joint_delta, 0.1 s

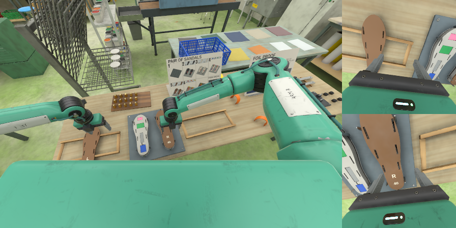R joints 85 16 -114 111 75 -68 88, 425 3 892, 0 0 -100, 20 -98 0, 87. L joints 96 80 -123 128 -107 68 -115, 393 389 936, 0 0 -100, 23 -97 0, 86. Torso joints 730. Base. Head 0 57. Camera 126 3 1508, 54 0 -84, 0 -100 0

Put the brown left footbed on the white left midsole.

R527592491556503503508499 L492620489524470504408500 T499 B500500500
